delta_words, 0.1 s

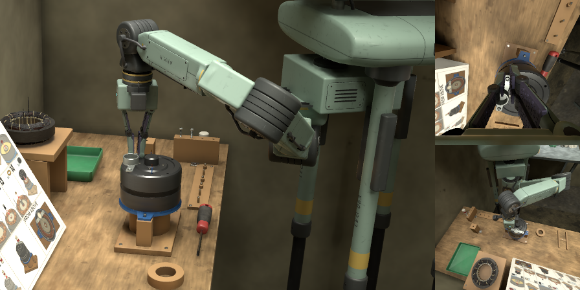R -143 586 1477, 0 100 -1, 98 0 17, 8. Base. Camera 768, 2 36 93, 100 -6 0

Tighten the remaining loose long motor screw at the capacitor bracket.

R left 1 down 2 away 1 cw 1 close 8 B500500500
